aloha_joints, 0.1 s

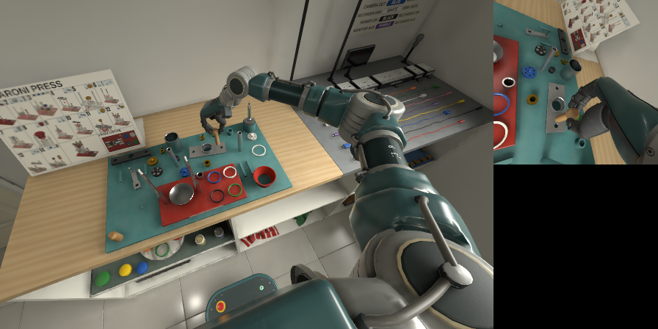R joints 73 42 -80 83 89 -52 -19, 622 -98 137, 0 0 -100, 57 82 0, 16, tips 15 30 124, 24 61 126, 6 62 125, -10 42 56, -22 42 51. Torso joints 729. Base. Camera 121 -29 638, 53 -20 -83, -36 -93 0
[1.277, 0.737, -1.399, 1.447, 1.556, -0.900, -0.340, 0.17, 0.015, 0.030, 0.124, 0.024, 0.061, 0.126, 0.006, 0.062, 0.125, -0.010, 0.042, 0.056, -0.022, 0.042, 0.051, 0.729, 0.000, 0.000, 0.000]

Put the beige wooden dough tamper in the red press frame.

[1.279, 0.729, -1.406, 1.508, 1.621, -0.932, -0.456, 0.02, 0.016, 0.046, 0.119, 0.022, 0.052, 0.123, 0.006, 0.055, 0.122, -0.011, 0.042, 0.057, -0.022, 0.042, 0.051, 0.729, 0.000, 0.000, 0.000]
